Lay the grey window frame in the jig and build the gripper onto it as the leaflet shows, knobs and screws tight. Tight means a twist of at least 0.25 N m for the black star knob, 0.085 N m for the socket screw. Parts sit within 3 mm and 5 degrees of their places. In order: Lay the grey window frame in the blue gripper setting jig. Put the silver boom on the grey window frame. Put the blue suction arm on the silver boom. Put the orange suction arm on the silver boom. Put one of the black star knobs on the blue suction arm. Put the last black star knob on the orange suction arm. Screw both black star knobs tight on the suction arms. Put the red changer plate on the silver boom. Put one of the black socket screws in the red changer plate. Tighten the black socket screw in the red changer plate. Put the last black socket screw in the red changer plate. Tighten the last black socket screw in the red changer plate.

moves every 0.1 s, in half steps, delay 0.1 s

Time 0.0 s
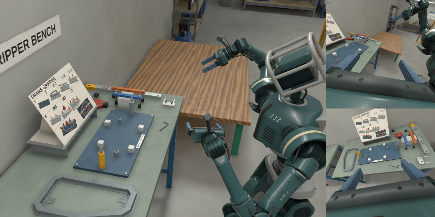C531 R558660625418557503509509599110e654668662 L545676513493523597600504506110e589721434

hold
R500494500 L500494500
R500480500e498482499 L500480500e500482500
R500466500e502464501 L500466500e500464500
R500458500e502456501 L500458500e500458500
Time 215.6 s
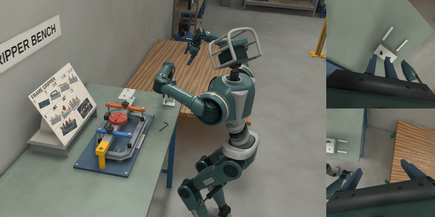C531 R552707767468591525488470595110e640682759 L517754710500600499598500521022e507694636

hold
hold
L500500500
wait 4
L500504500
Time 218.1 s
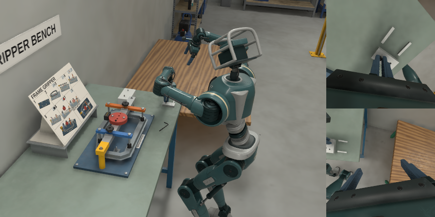C531 R552707767468591525488470595110e640682759 L517762710500600500598500520008e507698637

hold
L500492500
L498480499
L495462494500496500500
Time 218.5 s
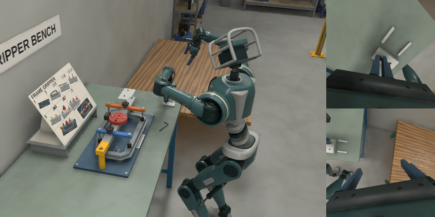C531 R552707767468591525488470595110e640682759 L517760710500600500598500520008e506697636

L492450485500490500500
L480450469500480500500
L469456455498472499500e478464454
L461462447498468499500e475470449
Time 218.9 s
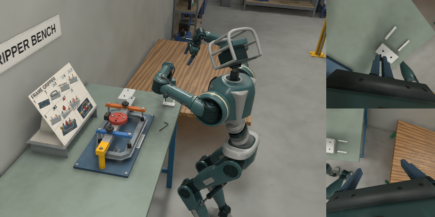C531 R552707767468591525488470595110e640682759 L514750705500600500595500531008e503690630

L460464444500464500500e475476445
L461464443500464500500
L459464442500464500500
L461468443500464500500
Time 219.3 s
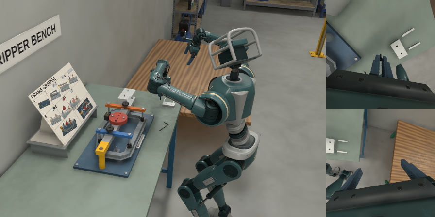C531 R552707767468591525488470595110e640682759 L505742693500600500583500555008e497685617

L459468442498464499500
L459468442498464499500
L459468442500462500500
L461470443500464500500
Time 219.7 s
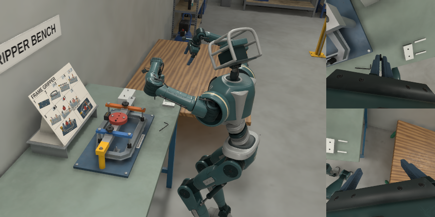C531 R552707767468591525488470595110e640682759 L496735680500600500565500576008e494682604

L461470443500464500500
L461472443498464499500
L459472442498464499500
L459472442500464500500
